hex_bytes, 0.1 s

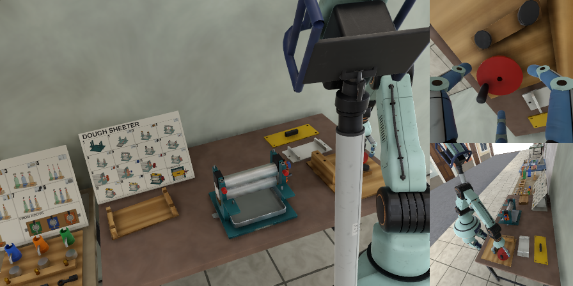R 504 894 1167, 3 100 6, -79 -1 61, 121, tips 0 -65 146, 51 30 146, -70 41 146. Base. Camera 978, -5 57 82, 100 10 0

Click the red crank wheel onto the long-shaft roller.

80680286A80080080027D800800800800800800800800800800800800
